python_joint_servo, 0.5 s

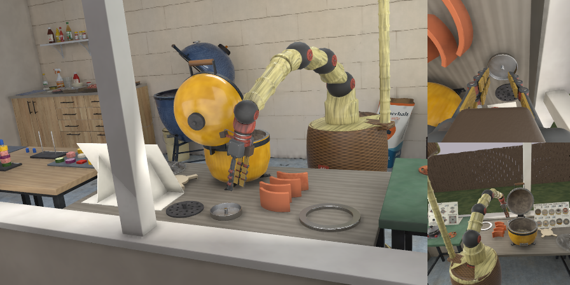R joints -10 54 13 49 -18 65 -84, 831 62 129, 5 -28 -96, 98 21 -1, 48. Torso joints 193. Base. Camera 1834 1170 671, -62 -74 -25, -75 66 -11
arm.servo_j([-0.173, 0.938, 0.231, 0.855, -0.316, 1.134, -1.470])
arm.gripper.move(0.048)
torso.move(0.193)
base.move(0.000, 0.000, 0.000)

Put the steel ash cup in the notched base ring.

arm.servo_j([-0.146, 1.017, 0.225, 0.801, -0.313, 1.099, -1.490])
